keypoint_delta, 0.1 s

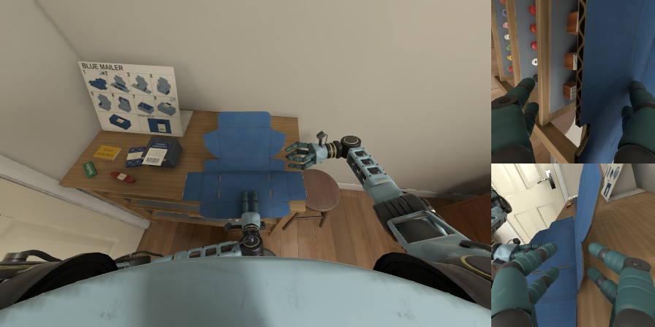R 178 540 368, -98 21 -6, 0 28 96, 38, tips 19 -27 131, 19 27 131, -19 27 131, -19 -27 131. L 18 669 196, 0 68 73, -1 -73 68, 112, tips 19 74 127, 19 -56 134, -19 -56 134, -19 74 127. Base. Head 0 58. Camera 1425, 0 85 53, 100 0 0

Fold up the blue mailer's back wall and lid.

R504478486510539488506521512t500495500i500505500m500505500r500495500 L499504503502517489500493501t500489505i500500501m500500500r500484506 B500500500
